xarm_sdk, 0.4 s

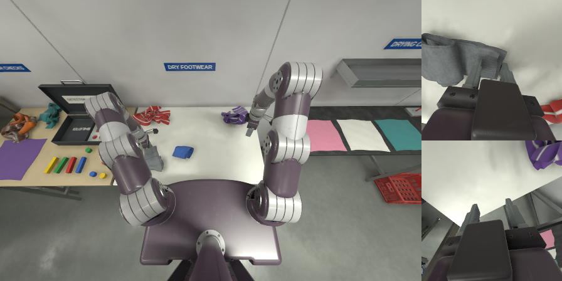R 471 -227 1013, 1 0 -100, 94 -35 1, 60. L 414 393 875, -8 -4 -100, 95 31 -9, 43. Base. Head 0 60. Camera 9 0 1690, 50 0 -87, 0 -100 0
right.set_servo_cartesian([470.6, -226.8, 1012.7, 179.5, -0.1, 69.8])
right.set_gripper_position(544)
left.set_servo_cartesian([413.5, 392.7, 874.9, -174.9, 0.8, 108.4])
left.set_gripper_position(391)
base.move(0.0, 0.0, 0.0)
head.move(0.0, 60.0)

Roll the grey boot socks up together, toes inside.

right.set_servo_cartesian([470.7, -226.5, 1012.9, 179.5, -0.2, 69.8])
left.set_servo_cartesian([406.7, 389.6, 871.9, -173.1, 0.9, 108.4])
left.set_gripper_position(239)
